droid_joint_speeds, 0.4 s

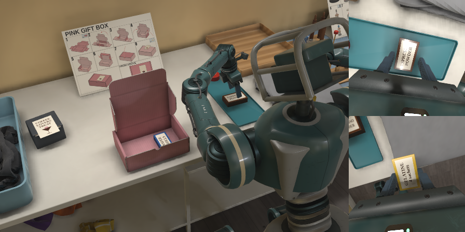R joints 98 77 -76 139 -86 97 -114, 332 -278 924, 25 -2 -97, -7 -100 1, 54. L joints 92 -6 -94 46 104 -77 -40, 555 -101 843, -1 -26 -97, -100 2 0, 62. Torso joints 262. Base. Camera -624 611 1823, 73 -27 -63, -38 -93 -4

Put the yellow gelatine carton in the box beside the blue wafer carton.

[0.00, 0.00, 0.00, 0.00, 0.00, 0.00, 0.00, 0.60, -0.03, -0.03, 0.00, -0.07, 0.00, -0.01, -0.05, 0.32, 0.000, 0.000, 0.000, 0.000]
